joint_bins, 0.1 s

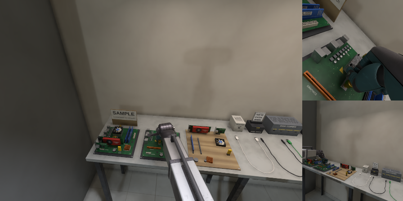R joints -10 87 111 -4 -49 7, 743 131 45, 1 0 -100, 100 9 1, 0, tips 29 62 111, 17 55 121, 7 33 70, -8 29 64, -17 31 57. Torso joints 635. Base. Camera 46 174 782, 85 1 -52, 2 -100 0

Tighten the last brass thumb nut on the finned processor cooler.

128 128 128 128 128 128 2 129 128 128 128 128 128 128 128 128 128 128 128 128 128 128 128 128 128 128
